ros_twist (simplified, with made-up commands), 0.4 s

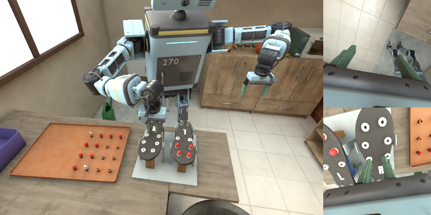R 477 -224 190, -1 -1 -100, -29 -96 2, 25. L 377 330 248, 0 0 -100, -20 -98 0, 100. Base. Camera 1040 -307 768, -77 17 -62, 20 98 1

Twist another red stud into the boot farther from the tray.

right_twist: {linear: {x: -0.101, y: -0.140, z: 0.000}, angular: {x: 0.02, y: 0.01, z: 0.70}}
right_gripper: {position: 0.025}
left_twist: {linear: {x: 0.000, y: 0.000, z: 0.000}, angular: {x: 0.00, y: 0.00, z: 0.00}}
left_gripper: {position: 0.100}
cmd_vel: {linear: {x: 0.000, y: 0.000}, angular: {z: 0.000}}
